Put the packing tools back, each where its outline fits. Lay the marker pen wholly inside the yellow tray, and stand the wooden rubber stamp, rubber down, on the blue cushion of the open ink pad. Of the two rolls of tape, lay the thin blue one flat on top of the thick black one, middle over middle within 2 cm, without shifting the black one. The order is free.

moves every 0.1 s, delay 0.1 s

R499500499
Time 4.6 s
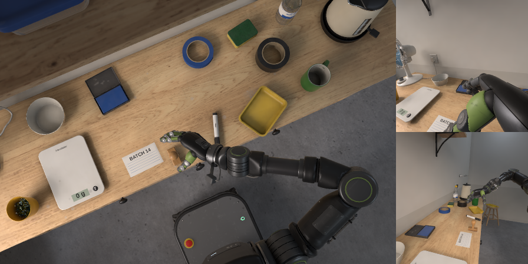C583 R487784267432565467451493587083t516498613i525600610m507602614r489602610l471598591e605738244

R499499499
Re500500498
Re500501496
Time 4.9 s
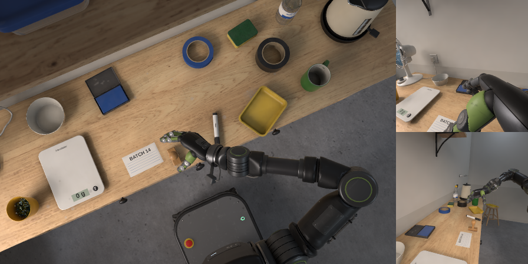C583 R487784267432565467451493587083t516498613i525600610m507602614r489602610l471598591e605738244

Re500502495
Re500503494
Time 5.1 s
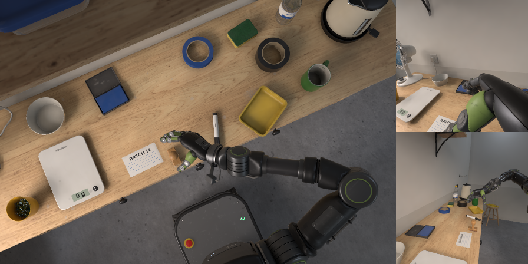C583 R487784267432565467451493587083t516498613i525600610m507602614r489602610l471598591e605738243

Re500505493
Re501510493
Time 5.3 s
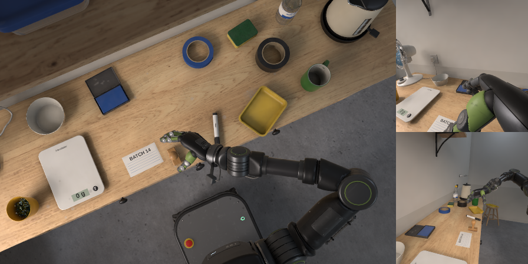C583 R487784267432565467451493587083t516498613i525600610m507602614r489602610l471598591e604739242

Re502515494
Re503519495
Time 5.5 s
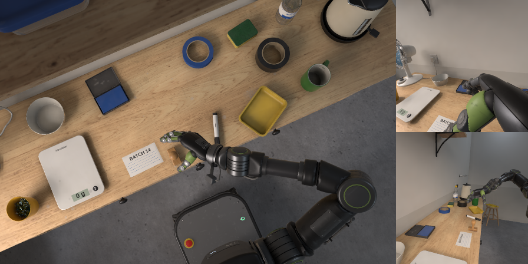C583 R487784267432565467451493587083t516498613i525600610m507602614r489602610l471598591e605741241

Re503522496
R499499499e503523497
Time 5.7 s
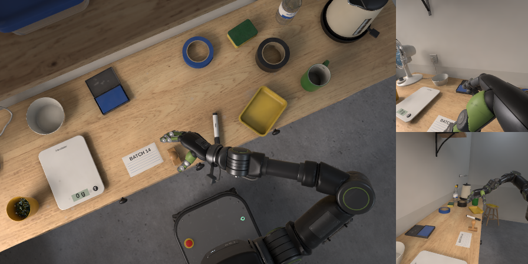C583 R487784267432565467451493587083t516498613i525600610m507602614r489602610l471598591e605744240

Re503521498
Re502519499
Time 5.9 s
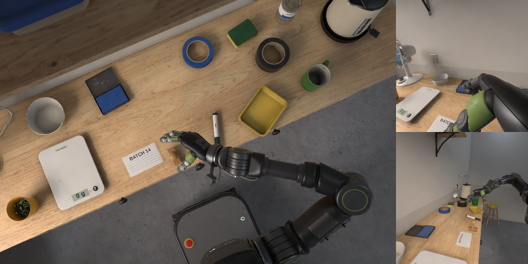C583 R487784267432565467451493587083t516498613i525600610m507602614r489602610l471598591e606749239

Re501516499
R499501499e501513499
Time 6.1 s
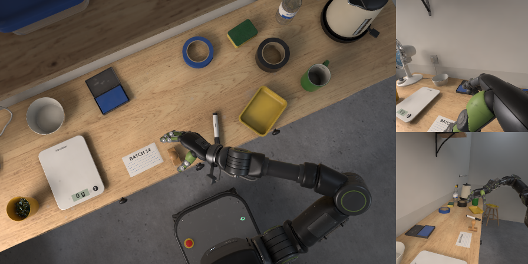C583 R487784267432565467451493587083t516498613i525600610m507602614r489602610l471598591e606753239

Re500509499
hold
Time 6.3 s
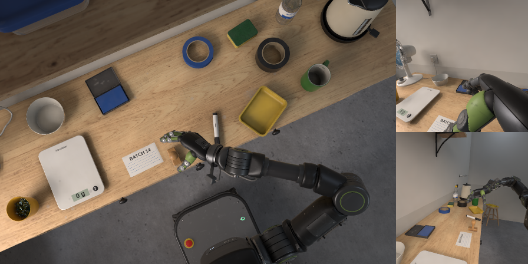C583 R487784267432565467451493587083t516498613i525600610m507602614r489602610l471598591e606755238

hold
hold
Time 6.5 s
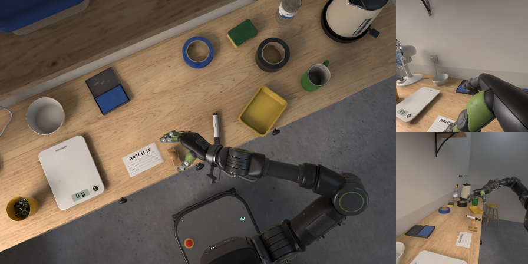C583 R487784267432565467451493587083t516498613i525600610m507602614r489602610l471598591e606756238

hold
hold
Ri499500500m500497500
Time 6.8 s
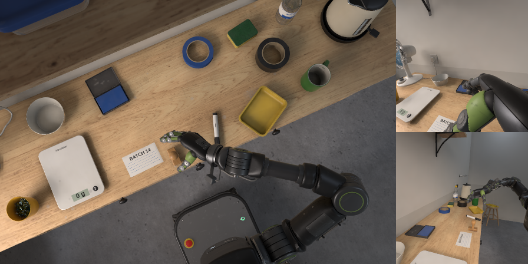C583 R487784267432565467451493587083t516498613i525600610m507602614r489602610l471598591e606756238

Ri497500500m499477498r499487503l500496502
Ri494500499m499459485r498460496l501477506
Rm500455464r499446475l503453494
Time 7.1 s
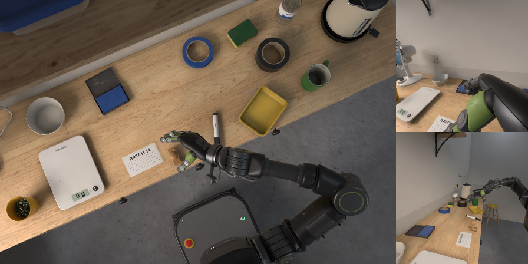C583 R487784267432565467451493587083t516498613i525600610m507600614r489602610l471597591e606756238

Ri495500499m500472462r500460455l504452472
Rm501488472r501482460l502470464
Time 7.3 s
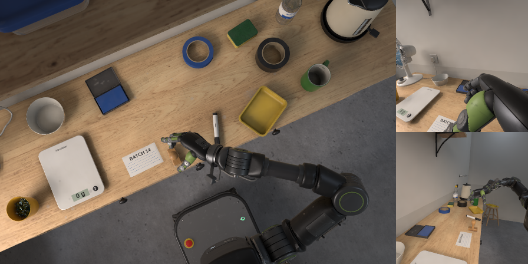C583 R487784267432565467451493587066t516498613i520598610m505562600r487563606l472574596e606756238

Rm501497491r501499476l500492474
Rm500499495l500501489
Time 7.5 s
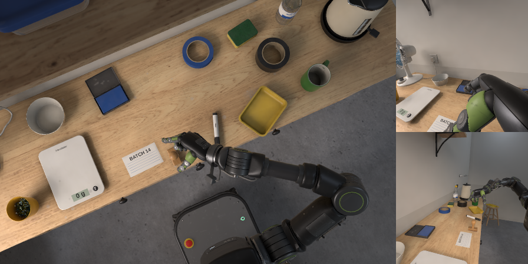C583 R487784267432565467451493587060t516498613i518597610m506551576r487545573l474544571e606756238

R499500500t500502500i499497501r500501496l500500495
R501509505503501503500t500507500i499492502e504510502
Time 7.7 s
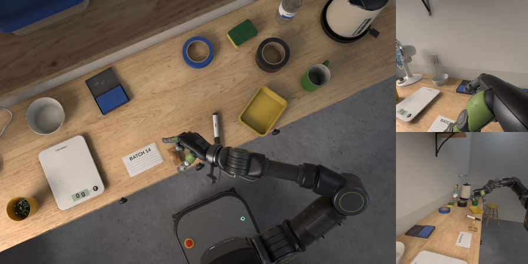C583 R487784267432565467451493587059t516498613i517597610m506550573r488546565l474544561e606756238

R504519511506501508500t500512500i499488502
R505526514507502511500t500511500i500489502
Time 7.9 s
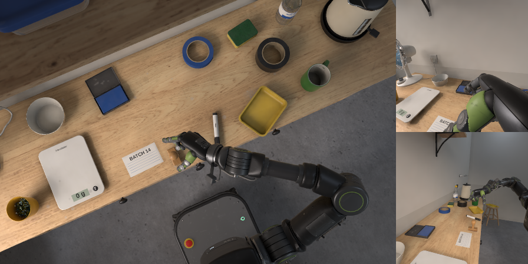C583 R487785268431565469452491587055t516500613i517594611m506550571r488546564l474544559e607757239

R505526514507501511500t500511500i500497501
R503526511507500510500t500509500i500497501
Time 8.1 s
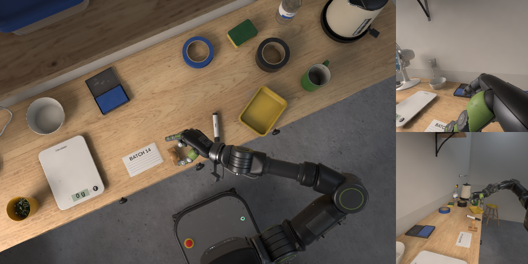C583 R488790271426561473454483587044t516508614i517586612m506550571r488546564l474544558e608762239

R502524509504496506500t500503500
R501519509500490502500t500501500e485470502
